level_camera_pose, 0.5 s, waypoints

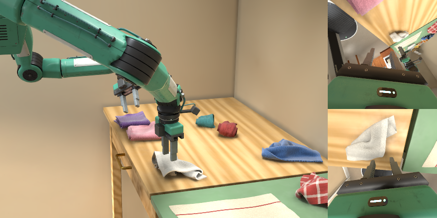R 19 613 1468, 2 100 8, 47 7 -88, 43. L -127 549 1787, 18 67 -72, 81 -51 -27, 46. Base. Camera 846, 0 30 95, 100 0 0
R505653617502600508547507412043 L468637697518567428581449473046 B500500500

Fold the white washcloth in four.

R505659620497600506527507404043 L464634698521561424588454487051
